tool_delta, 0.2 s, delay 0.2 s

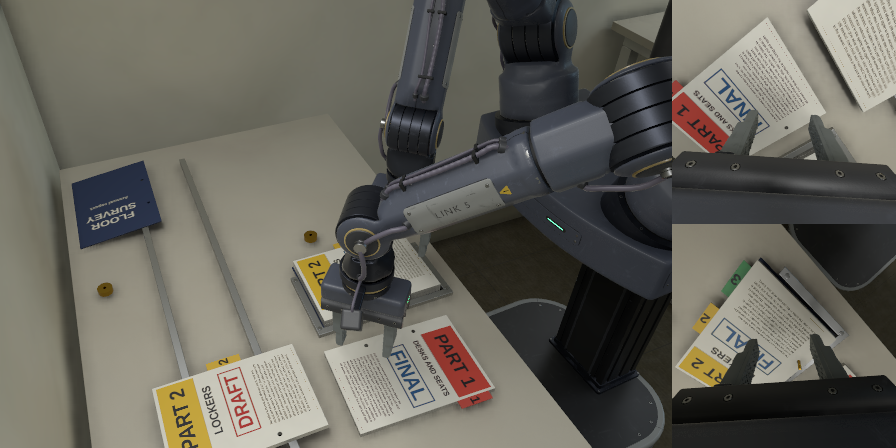R 110 689 759, 0 100 1, 95 1 -32, 58. L 39 690 555, 1 100 1, -95 0 32, 58. Base. Camera 1510, 0 65 76, 100 0 0

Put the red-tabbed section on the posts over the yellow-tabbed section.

R439598499500499562499 L548524499500501562500 B500500500
